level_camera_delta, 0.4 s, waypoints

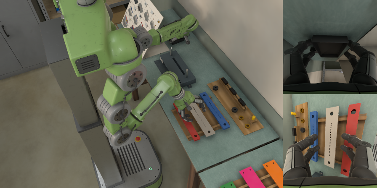R 181 1069 716, 53 84 -11, -80 46 -39, 62, tips 18 -39 146, 18 39 147, -18 39 147, -18 -39 147. L 143 1121 1352, -24 82 52, -91 0 -41, 88, tips 18 52 147, 18 -52 146, -18 -52 147, -18 52 147. Base. Camera 1999, -6 78 62, 100 8 0

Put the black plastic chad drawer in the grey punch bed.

R500500500500500500501t500500500i500500500m500500500r500500500 L506500490500501500482t500488500i500518500m500519499r500481499
